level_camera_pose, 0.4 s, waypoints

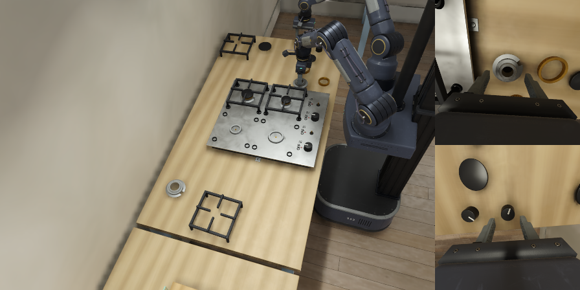R 329 1294 1681, 0 100 0, -94 0 33, 52. L 281 1306 1383, 0 100 0, 33 0 95, 74. Base. Camera 2180, -9 80 60, 99 12 0
R582824670500600500406500533052 L570827596500600500533500595074 B500500500

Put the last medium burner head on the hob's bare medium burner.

L570834596500600500532500595074
